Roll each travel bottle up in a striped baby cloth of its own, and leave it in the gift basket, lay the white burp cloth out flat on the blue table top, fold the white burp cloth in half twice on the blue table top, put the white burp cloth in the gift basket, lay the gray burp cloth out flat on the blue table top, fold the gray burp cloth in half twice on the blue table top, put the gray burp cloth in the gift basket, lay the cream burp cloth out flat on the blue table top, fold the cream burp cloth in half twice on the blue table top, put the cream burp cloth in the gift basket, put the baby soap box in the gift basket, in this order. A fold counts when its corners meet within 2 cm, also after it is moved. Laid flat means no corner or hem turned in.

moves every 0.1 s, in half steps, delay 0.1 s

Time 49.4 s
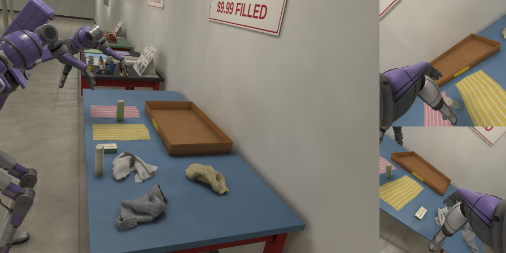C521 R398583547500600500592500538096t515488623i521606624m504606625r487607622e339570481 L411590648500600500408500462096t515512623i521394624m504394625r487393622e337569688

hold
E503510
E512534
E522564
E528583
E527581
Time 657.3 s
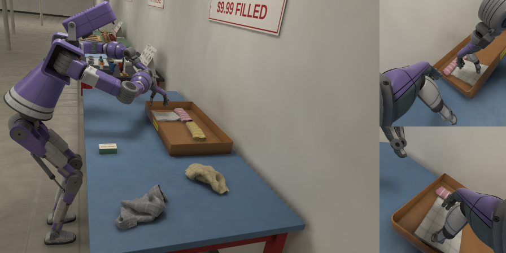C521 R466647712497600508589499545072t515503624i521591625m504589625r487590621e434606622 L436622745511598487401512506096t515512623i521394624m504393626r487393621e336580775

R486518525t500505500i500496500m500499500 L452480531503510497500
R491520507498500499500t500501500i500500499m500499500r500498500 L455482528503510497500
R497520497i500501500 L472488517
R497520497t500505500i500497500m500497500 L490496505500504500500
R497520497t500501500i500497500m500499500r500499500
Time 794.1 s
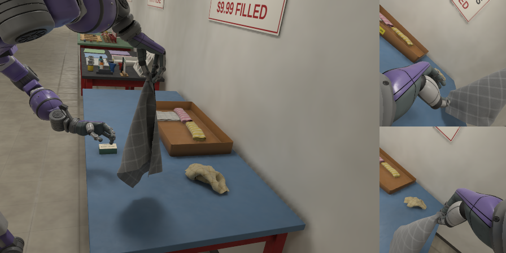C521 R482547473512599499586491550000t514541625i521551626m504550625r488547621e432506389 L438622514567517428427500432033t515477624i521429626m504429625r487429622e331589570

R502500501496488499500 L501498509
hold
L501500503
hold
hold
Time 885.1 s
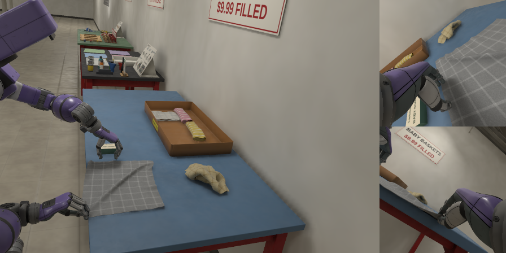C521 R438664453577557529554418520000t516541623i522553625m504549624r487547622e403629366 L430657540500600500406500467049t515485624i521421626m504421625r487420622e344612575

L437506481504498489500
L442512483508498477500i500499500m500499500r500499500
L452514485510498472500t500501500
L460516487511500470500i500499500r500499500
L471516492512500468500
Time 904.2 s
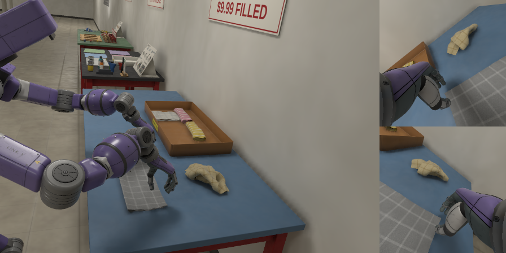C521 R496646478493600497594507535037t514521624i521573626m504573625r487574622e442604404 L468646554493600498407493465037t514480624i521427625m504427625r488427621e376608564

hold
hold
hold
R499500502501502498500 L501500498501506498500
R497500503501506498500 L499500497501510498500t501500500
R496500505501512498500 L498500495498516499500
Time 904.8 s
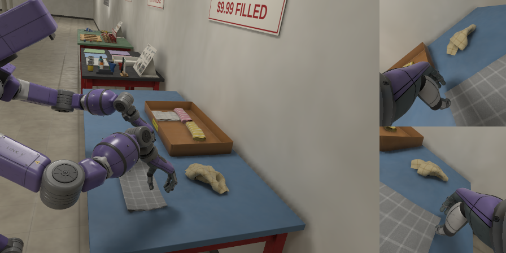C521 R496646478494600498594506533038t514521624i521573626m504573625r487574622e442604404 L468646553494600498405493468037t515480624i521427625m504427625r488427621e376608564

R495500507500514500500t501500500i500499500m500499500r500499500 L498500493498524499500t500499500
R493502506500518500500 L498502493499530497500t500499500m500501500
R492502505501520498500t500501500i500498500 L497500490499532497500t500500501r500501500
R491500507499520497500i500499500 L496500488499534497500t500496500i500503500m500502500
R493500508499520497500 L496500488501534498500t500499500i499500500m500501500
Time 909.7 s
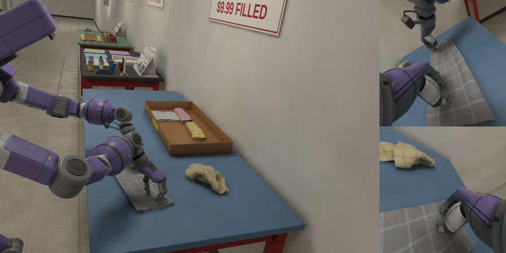C521 R492663491500600500598500480026t515526624i521567625m504567625r487568622e437613427 L456663537500600500428500569026t515474625i521433626m504433625r488431621e368616565

R513502516500474500500 L473506481500474500500
R513502516500474500500i501501500 L473504480499474502500t500500499i500498500
R513502517500476500500t499500500 L475504480499476502500
R512502519500476500500 L475504480499476502500
R509502521502474501500t500499500i500501501 L476504478500474500500
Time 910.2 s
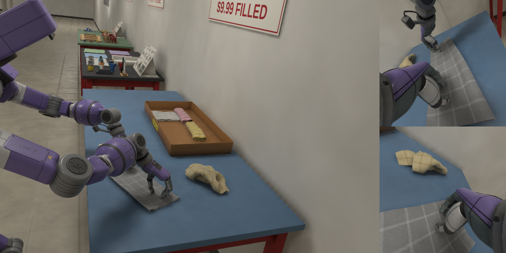C521 R495663495500600499600500500026t514526624i521568625m504567625r487568622e438611427 L451663533500600500415500553027t515474624i521432626m504432625r488431621e359618567

R509502521503474499500m500501500 L477504476500474500500i500499500
R508502520501476498500 L479504475499474502500m500499500
R507504522500474500500 L481504476499474502500
R505502521500474500500 L482504474500476500500i500499500
R505502521500474500500 L482504474500476500500
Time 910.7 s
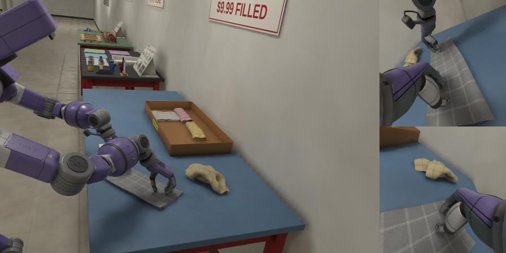C521 R497663501500600500597500526027t514526624i521567625m504568625r487568622e439610427 L445663526501600500404501530027t515474624i521432625m504432625r488431621e355621567

R502502522500474500500i500503500r500501500 L483504472499474502500i500499500
R502502524502476501500 L483504470499474502500
R500502523502476501500t501499501 L485504471501474503500
R501502522500476500500i500502501 L487504472501474503500
R500502523500474500500 L488504470500474500500
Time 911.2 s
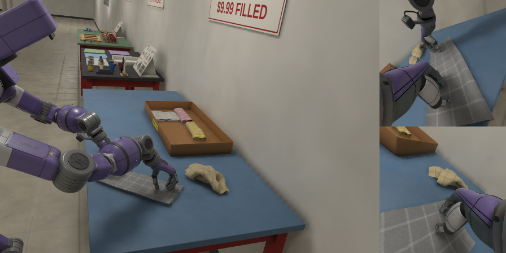C521 R498663506500600500589500545028t514525625i521569625m504568625r487569622e439609430 L441663520500600500400500509028t515474624i521431625m504431625r488431621e355626563

R498504523500474500500 L488504470500474500500
R496504522500474500500 L490504471499474502500
R494504521500474500500 L492504469499476502500t500501500
R494504523500474500500t502499500 L492504469501476503500t500501501
R494504523499476502500 L494506470502474501500
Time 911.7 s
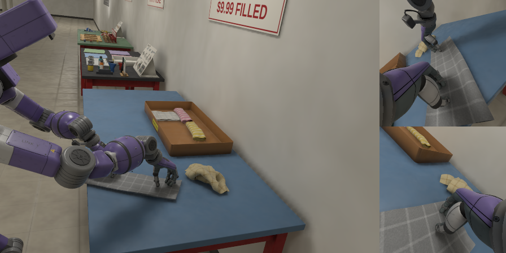C521 R497662512501600500576500565028t515525625i521568626m504568625r487569622e438608433 L439663513501600500401500486028t515474624i521431625m504431625r488431621e357633556

R492502523499476502500i500502500 L495504468500474500500
R489502524500474500500 L495504468499474502500t501501500
R488502521500474500500t500499499 L497504469499474502500r500499500
R489502519500476500500 L500504470500474500500t502502500m500499501
R489502519502476501500i501502500 L500504470500476500500
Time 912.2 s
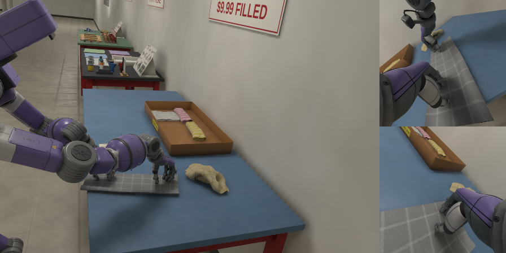C521 R494663518500600500560500580029t516525624i521569625m504568625r487569622e437607438 L438663505501600500407500464028t515474624i521431625m504431625r488431621e363639545

R489502517500478500500t499500500 L501504473501480503500t501502500
R491502514500484500500 L501504481501484503500
R492502510500490500500t500504500i500498500m500499500r500496500 L501504485500488500500
R496504505499494502500t500510498i499494499m500497499r500494500
Rt501515496i499490498m500495499 L500504496499498502500
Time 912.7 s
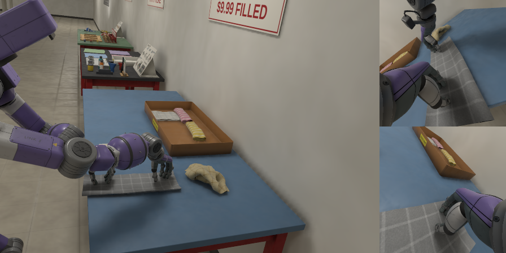C521 R492663521501600500547500588027t515526624i521568625m504568625r487567622e436606442 L438663500501600500413501450029t516476624i521431625m504431626r488431621e366641538

Rt501510498i500493499r500496500
R501502498t500501500i500498500m500498500 Lt500501501
Rt499496502r500497500
Rt499495502r500497500 Lt499500501
Lt499500500
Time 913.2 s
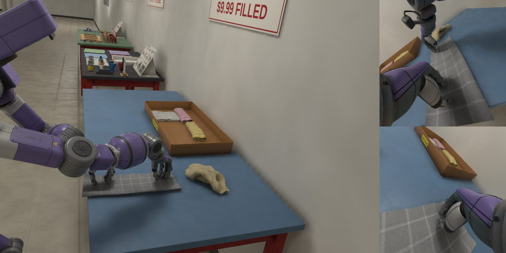C521 R492663521500600500546500589014t515533623i521562624m504564624r487559622e436606442 L438663500500600500414500450029t515475625i521431625m504431626r488431621e367641538

Rt500498501m500499501r500498500 Lm501500500
Rt500498501i500501501 Lt499501499
R500494500t500497501i500502501m500501501r500501500 L500496500i500499500r500499500
R501484498t500497500r500504500 L500486500t500502500m500499500
R501468498t500491500i500508500m500507500r500510500 L500470500t500503500i500497500m499497499r500498500
R497456497t500498500i500502500m500501500r500506500 L499460502t500502500i500498500m499498500
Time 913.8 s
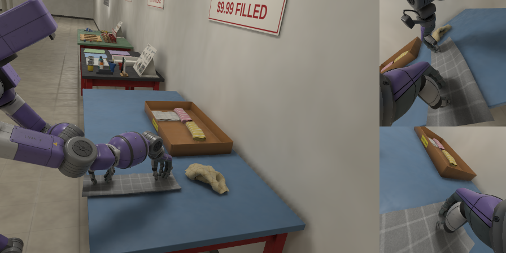C521 R492659521500600500546500589022t515529624i521565625m504566625r487563622e437605441 L438660500500600500414500450032t515477624i521430625m504430625r488429621e368641538

R485458482502506501500t500494500i500506500m500505500r500508500 L497462509500506500500t500502500i500498500m500498500r500498500
R473464462504514501500t500498500i500502500m500502500r500503500 L494472517499510497500i500498500m500498500r500498500
R464476448504516501500t500494500i500506500m500506500r500506500 L490480522497512497500t501501500r500498500
R458480446504516501500t500498500i500501500m500502500r500502500 L488486526497514497500t500501500
R455486447503518503500t500496500i500504500m500504500r500504500 L490490526499516497500t500502500i500499500m500499500r500499500
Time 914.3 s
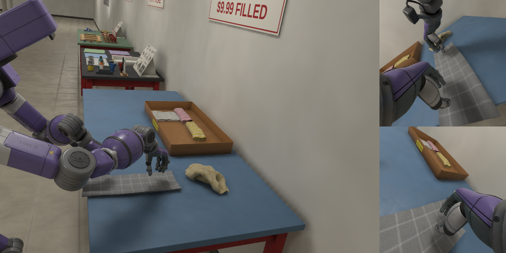C521 R485651512500600502556498583035t515522624i521572625m504572625r487572622e440608422 L436653504502600498410501457037t515479624i521427625m504427625r488426621e366638543

R457488450503518503500t500498500i500502500m500502500r500502500 L491492524499514497500i500499500m500498500r500498500
R455492447503516503500t500497500i500503500m500503500r500503500e496510430 L490494522497514497500t500502500i500499500
R453494449504514501500 L491496520497514497500i500499500
R448498451504514501500t500497500i500502500m500502500r500502500 L491498518498516495500t500502500i500498500m500499500r500499500e470486536
R446498457504514501500 L492500516498516495500m500499500r500499500
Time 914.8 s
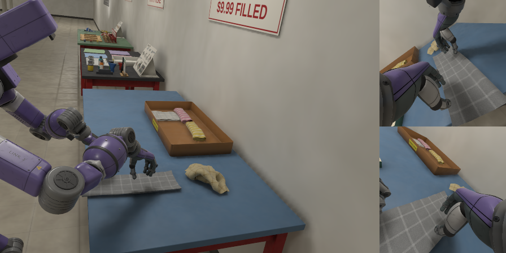C521 R471649497499600507569496573042t515518624i521575625m504576626r487576622e438611404 L433651510505600496404504472042t515482624i521425625m504425625r488424621e358636552

R443500458506512502500t500498500i500502500m500502500r500502500 L491502514498514495500t500502500i500498500m500498500r500498500
R443502458506512500500t500498500 L491500512496512494500
R444504460506512500500t500498500i500502500m500502500r500502500 L492500510496512494500t500502500i500498500m500498500r500498500
R444504462506510500500 L490500509496514494500
R442504461506510500500t500498500i500502500m500502499r500502500e477510453 L490500509496514492500t500502500i500498500m500498500r500498500
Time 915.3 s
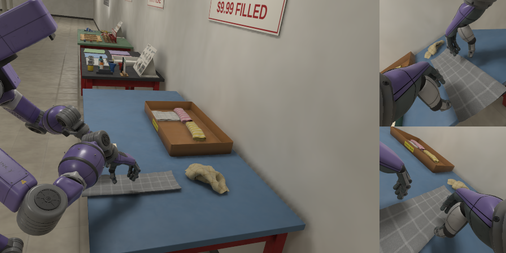C521 R456649487501599513576491564047t515516624i521578625m504578625r487578622e432616391 L431651512510599491402508483047t514484624i521422625m504422625r488422621e350633559

R441506463507508498500e474508454 L489500507496512492500
R443508468507508498500t500498500i500502500m500502500r500502500e474510461 L492500505496510492500t501502500i500498500m500498500r500498500
R450508473506506500500 L493500502496510494500
R463508480504504500500 L495502502497508497500
R475506487503502499500 L496500500497504497500t500501500
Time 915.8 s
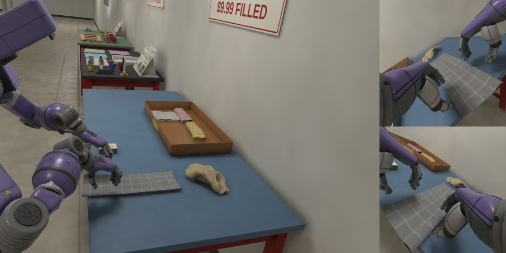C521 R444651480503598519579486560051t515514624i521580625m504580625r487580622e426619381 L430651513514598488401513491051t515486624i521420625m504420625r488420621e342630563

R486504493502502501500 L497500501499502497500
hold
hold
R500500500
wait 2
R492504499501500496500 L495504496501502496500
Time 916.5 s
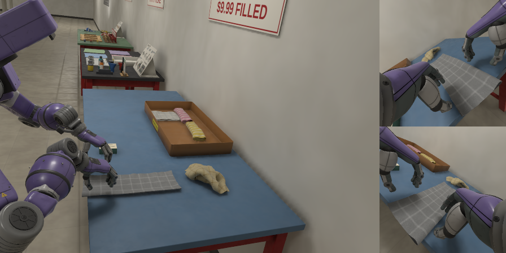C521 R442651479503598519580486559051t515514624i521580625m504580625r487580622e425619380 L429651513515598487401514492051t515486624i521420625m504420625r488420621e341630563

R484506498503498492500t500499500i500501500m500501500r500501500 L488508493501502492500t500501500i500499500m500499500r500499500
R474510497507498488500 L478512490503502486500
R465512496510498484500t500498500i500501500m500501500r500502500 L473512488504502482500t500501500i500499500m500499500r500498500
R458516493511498481500i500501500 L468516484504502478500t500501500
R455518494513496477500i500502500m500501500 L464520482505502474500t500501500i500499500m500499500
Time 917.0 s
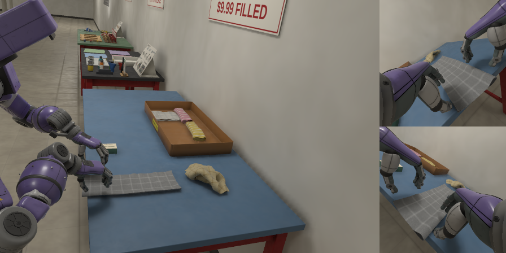C521 R436653478512596525577475559053t514513624i521581625m504581625r487582622e418624376 L425653511525596489403525494053t515487624i521419625m504419625r488418621e330631562

R457518495513496475500i500501500 L466520483505502474500t500501500i500499500
R461518496513498475500t501499500i500501500m500502500r500501500e457522478 L471520485505504474500t500502500i500498500m500498500r500499500
R472518496513498477500m500501500e460518481 L479520488504504472500t500501500m500499500
R479520499513498477500e460516481 L482522491504502472500
R487520500515498476500e461516484 L489522494506500472500
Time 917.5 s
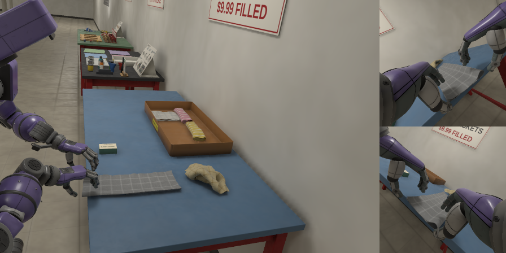C521 R427658478531588536568453556056t515511624i521582625m504583625r487583622e407630370 L418658507548587492412548498057t515489624i521417625m504417625r488417621e312632556

R493520502515498476500m500499500r500499500 L497520497506500472500i500501500m500501500r500501500
R496520500515500478500 L500520496503500474500
R497518501515502476500t500502500i500499500 L500520496503500474500t500499500m501500500
R497518501515502476500t500501500 L501518498504498472500i500501500m500501500e448530393
R499520502515502478500r500499500 L501516498502496471500m500500501r500501500
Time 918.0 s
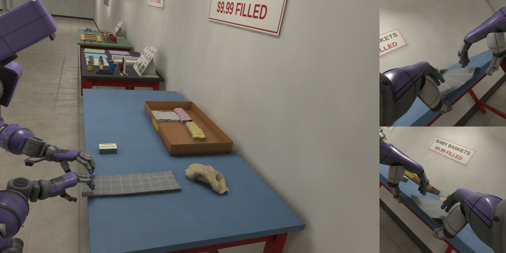C521 R426662478549573547555432548055t515512624i521582625m504582625r487582622e398634369 L418663506568573495427568501056t515489624i521418625m504418625r488418621e298639537

R500516500513502481500i500499500m500499500 L503514497503498475500t500495500i500503500m500502500
R502514501513502483500 L501520498504498482500t500499500i500501500m500501500e489526281
R502512501511502487500 L498518499503496486500e518510313
R502508501505502491500 L498508499500498489500e515502414
R499502502 Le501500503
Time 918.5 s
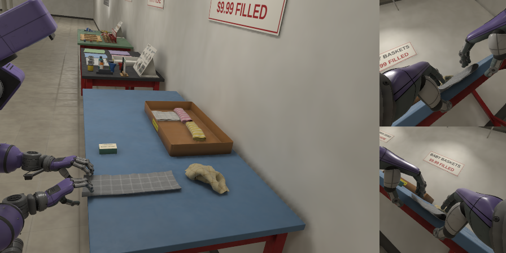C521 R427666479560560554545420539054t515512624i521581625m504581625r487582622e394637370 L418667506580560499440580500052t515487624i521420625m504419625r488419621e295644493

L502498501501500498500e491502548
Le492500546
Le494500538
Le497498531
Le497498526
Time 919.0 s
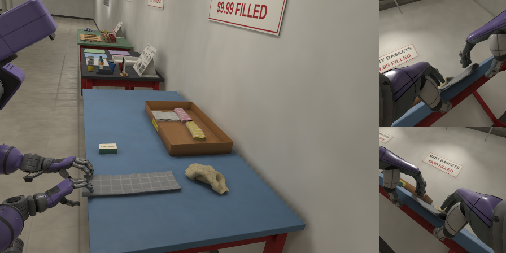C521 R427666479560559554544419539054t515512624i521581625m504581625r487582622e394637371 L419667506581559499441581500052t515487624i521420625m504419625r488419621e294644503

Le497498525
Le498500523
Le499500519
Le500500517
R503502499503500497500t500501500 L500502500500500496500
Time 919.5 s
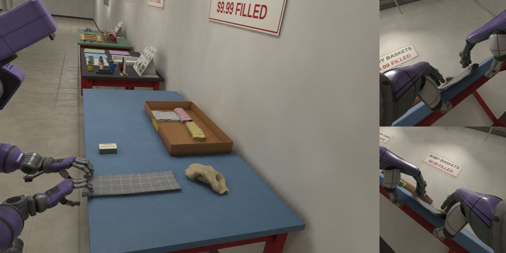C521 R427666479560559554544419539054t515512624i521581625m504581625r487582622e394637371 L419667506581559499441581500052t515487624i521420625m504419625r488419621e293644509

R502508501507502492500 L502508501500498489500e507504494
R502512501510504489500 L502512501501496485500e509506486
R502510501509504488500 L502510501500496487500e509506486
R502508501 L502506501501498492500e508504490
R502504501503500497500 L502502501500500496500
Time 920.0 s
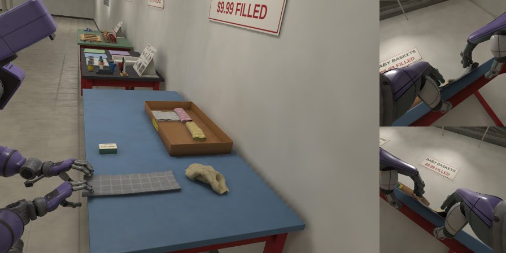C521 R427667479566551556538414533053t515513624i521581625m504581625r487582622e393639373 L419669506586551501449586500052t515487624i521420625m504419625r488419621e295645506

hold
R500500500500500500500 L500500500500500500500
hold
hold
R500502500 L500504500
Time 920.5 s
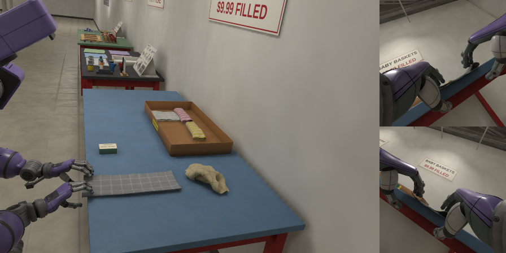C521 R428668479566550556538413532053t515513624i521581625m504581625r487582622e393639373 L419669506587550501450587500052t515487624i521420625m504419625r488419621e295645506

R500510500 L500514500
R500512500 L501516498
R500510500 L501512498
L500506500
hold
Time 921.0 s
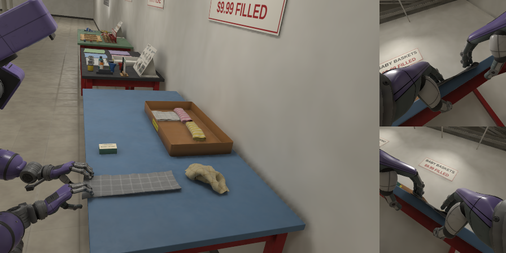C521 R428670479566550556538413532053t515513624i521581625m504581625r487582622e393640374 L420671506587550501450587499053t515487624i521419625m504419625r488419621e296645506

hold
Lm500501500
R500502500 L500504500
Li500501500
Lm500502500
Li499502500
hold
Rt500501500i500499500r500496500 L500500500t500499500i500501500m500501500r500504500
R500498500t500507500i500496500m500498500r500494500 L498498499t500494500i500503500m500502500r500505500
